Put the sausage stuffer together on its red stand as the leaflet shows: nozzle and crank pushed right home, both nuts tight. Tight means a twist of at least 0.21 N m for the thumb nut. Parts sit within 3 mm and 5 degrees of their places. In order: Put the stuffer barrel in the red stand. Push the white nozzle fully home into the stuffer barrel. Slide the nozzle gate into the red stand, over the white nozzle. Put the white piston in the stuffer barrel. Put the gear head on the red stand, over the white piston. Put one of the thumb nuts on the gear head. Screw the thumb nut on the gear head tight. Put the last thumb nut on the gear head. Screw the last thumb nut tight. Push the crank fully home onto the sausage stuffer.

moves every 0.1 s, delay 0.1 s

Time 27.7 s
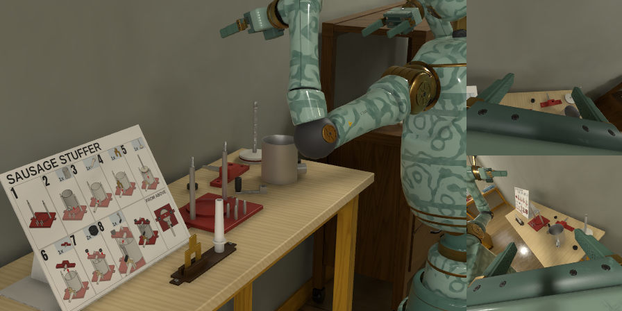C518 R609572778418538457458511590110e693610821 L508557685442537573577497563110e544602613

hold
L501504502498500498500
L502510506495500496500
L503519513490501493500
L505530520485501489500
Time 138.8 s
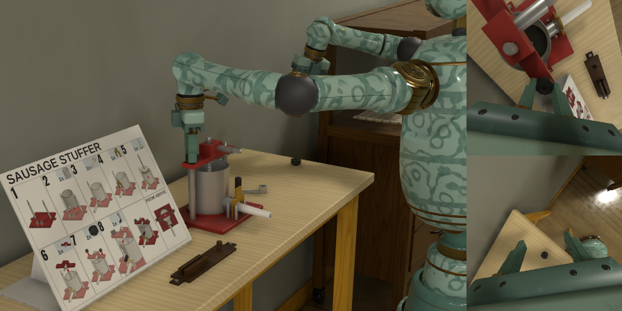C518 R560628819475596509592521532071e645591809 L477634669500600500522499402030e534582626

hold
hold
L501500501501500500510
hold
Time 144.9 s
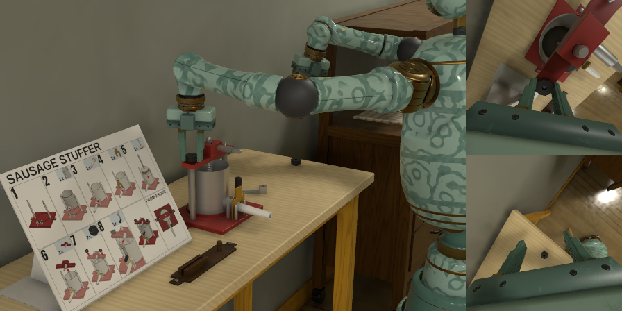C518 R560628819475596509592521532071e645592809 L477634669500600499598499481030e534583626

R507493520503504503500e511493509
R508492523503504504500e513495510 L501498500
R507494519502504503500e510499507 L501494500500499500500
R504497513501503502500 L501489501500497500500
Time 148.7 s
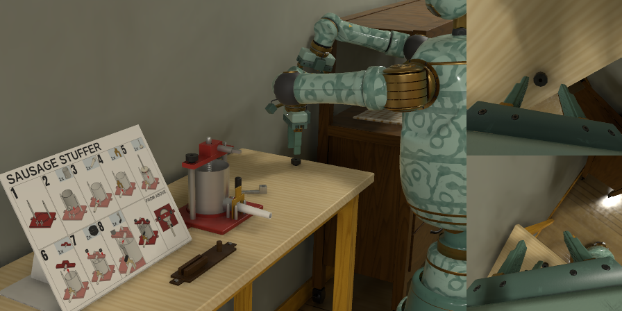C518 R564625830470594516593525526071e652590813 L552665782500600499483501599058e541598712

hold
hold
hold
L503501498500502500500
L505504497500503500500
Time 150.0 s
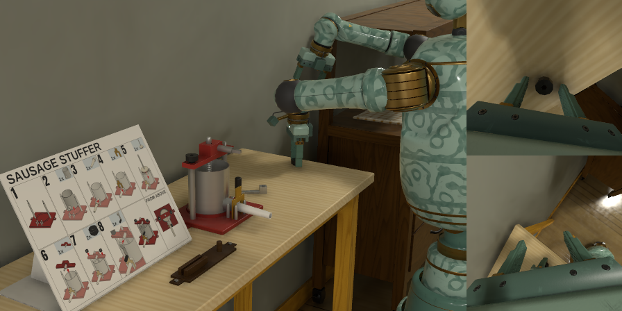C518 R564625830470594516593525526071e652590813 L554674781500600499489501599058e542604712

L501500500500500500460
L501500500500500500460
L500499499500500500460
L500499499500500500490
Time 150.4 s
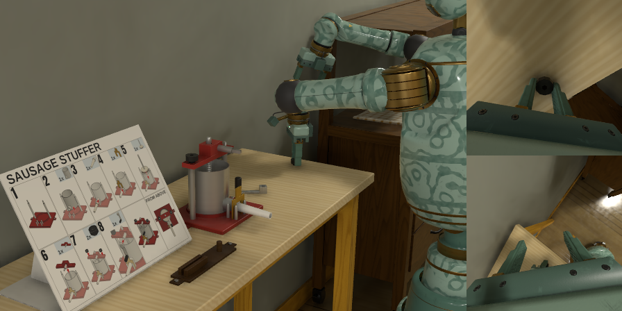C518 R564625830470594516593525526071e652590813 L554674781500600499489501599030e542604712

L500498500500500500490
L501494500500500500490
L501489500
L500481499
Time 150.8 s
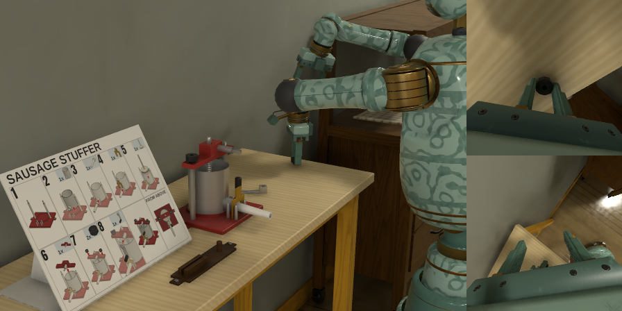C518 R564625830470594516593525526071e652590813 L554673781500600499489501599030e542603712

L500476499
L500479499
L501485500
L501493500
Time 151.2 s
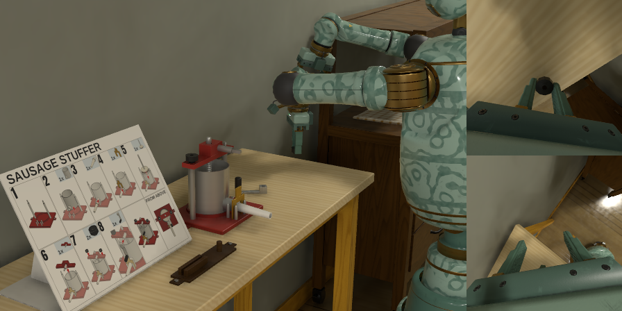C518 R564625830470594516593526526071e652590813 L554664781500600499489501599030e541598711

hold
hold
L497496495500496500500
L493492490500492501500
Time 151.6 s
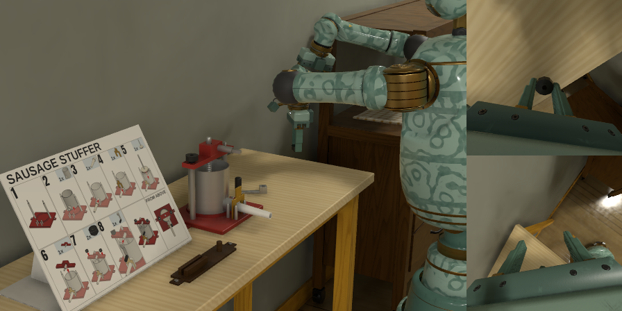C518 R564625830470594516593525526071e652590813 L554663781500600499488501599030e540597712

L487487482500486501500
L481482474500479501500
L476476466501472502500
L473473461501468502500
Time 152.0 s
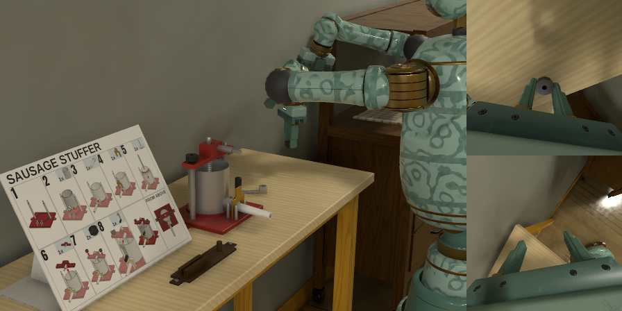C518 R564625830470594516593526526071e652590813 L547657772498600500463500593030e535595704

L471472458501466501500
L471473458500467501500
L472474457500467501500
L472474456501466500500
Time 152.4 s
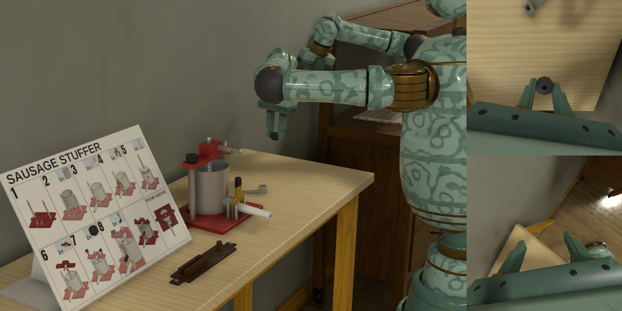C518 R564625830470594516593526526071e652590813 L534645754496600500423497563030e527590685

L471476455501466500500
L470477455501466500500
L470479454501466500500
L471482454501466499500
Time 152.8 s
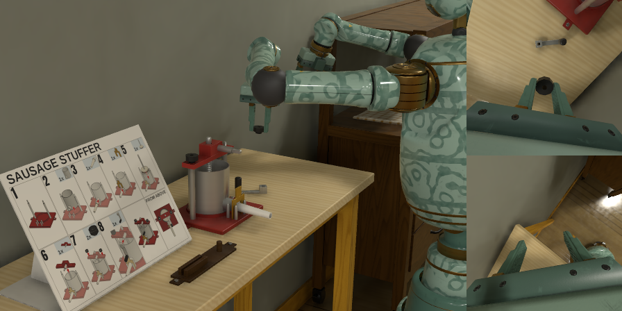C518 R564625830470594516593526526071e652590813 L520634735495600501401495516030e524586666

L471485453501466498500
L472487454500467498500
L473491455500468498500
L475494459500471499500
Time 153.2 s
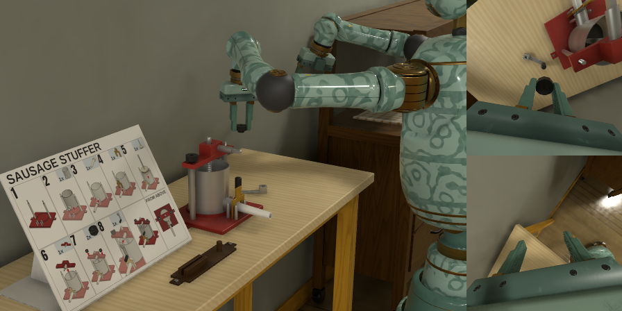C518 R564625830470594516593526526071e652590813 L507628715498600500406498465030e526585648

L480498467500477499500
L485500475500483499500
L490500483499489499500
L495500490499493499500
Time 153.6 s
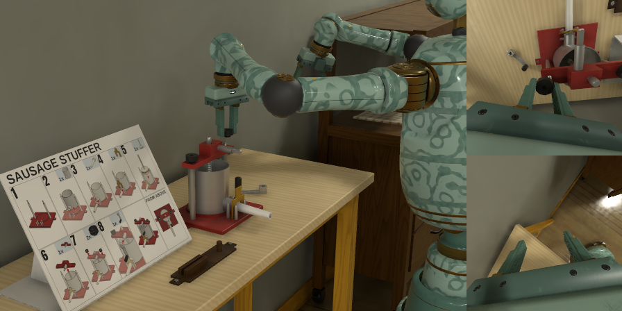C518 R564625830470594516593526526071e652590813 L498628702500600500422500437030e529586639

L498500496500497500500
hold
hold
hold
L500501500
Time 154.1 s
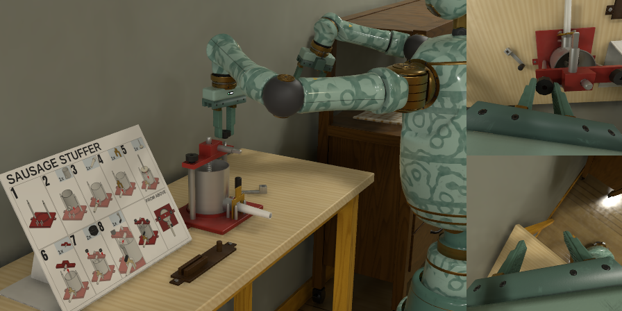C518 R564625830470594516593525526071e652590813 L497628701500600500425500434030e529586638

L500502501501500501500
L500503501
L500504500
L500504500
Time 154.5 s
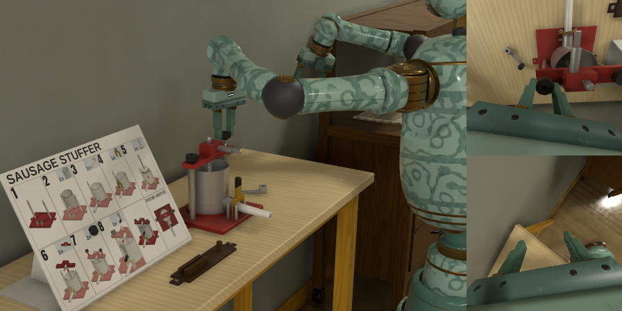C518 R564625830470594516593525526071e652590813 L497629701499600501425500434030e529586637

L500504500
L501504500
L501504499
L500505500
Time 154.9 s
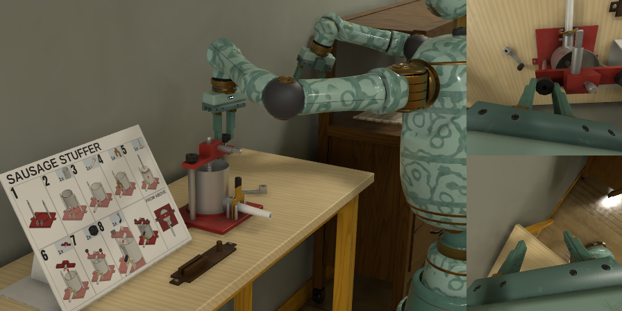C518 R564625830470594516593526526071e652590813 L497631701499600501425500434030e529587637

L500504500
hold
hold
hold
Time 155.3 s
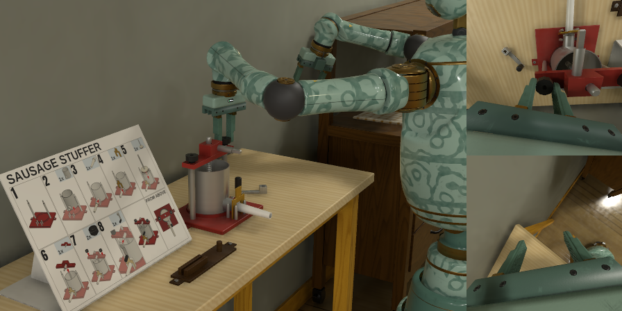C518 R564625830470594516593525526071e652590813 L497633701500600500425500434030e529587637

hold
L500499500500522500500
L500499500500544500500
L500499500500552501500
L500499500500553501500e500494500
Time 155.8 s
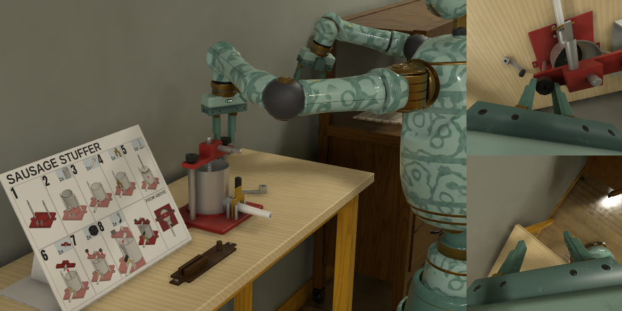C518 R564625830470594516593526526071e652590813 L497633701500600501407500462030e529587637

L499499500500554501500
L499499500500555501500
L499499500500554501500
L498499500500554502500
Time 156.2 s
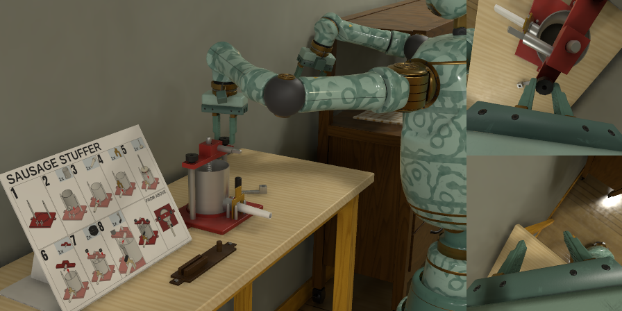C518 R565625830470594516593526526071e652590813 L498633701501600501405500531030e529585637

L498499500500554502500
L498499500500554502500
L497499500501554502500
L497499500501555502500
